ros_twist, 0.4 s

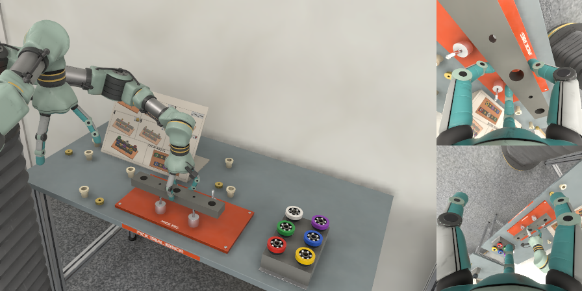R 383 15 445, 0 0 -100, 0 100 0, 142, tips 0 -82 147, 71 41 147, -71 41 147. L 576 330 122, 0 0 -100, -23 -97 0, 56, tips 0 43 147, 28 -17 146, -28 -17 146. Base. Camera 912 -731 971, -17 84 -52, 97 24 6

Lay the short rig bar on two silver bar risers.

right_twist: {linear: {x: 0.000, y: 0.000, z: 0.000}, angular: {x: 0.00, y: 0.00, z: 0.00}}
right_gripper: {position: 0.142}
right_thumb: {thumb_x: 0.000, thumb_y: 0.000, thumb_z: 0.000}
right_index: {index_x: 0.000, index_y: 0.000, index_z: 0.000}
right_middle: {middle_x: 0.000, middle_y: 0.000, middle_z: 0.000}
left_twist: {linear: {x: -0.001, y: 0.000, z: -0.029}, angular: {x: 0.00, y: 0.00, z: 0.00}}
left_gripper: {position: 0.041}
left_thumb: {thumb_x: 0.000, thumb_y: 0.000, thumb_z: 0.000}
left_index: {index_x: 0.000, index_y: 0.000, index_z: 0.000}
left_middle: {middle_x: 0.000, middle_y: 0.000, middle_z: 0.000}
cmd_vel: {linear: {x: 0.000, y: 0.000}, angular: {z: 0.000}}
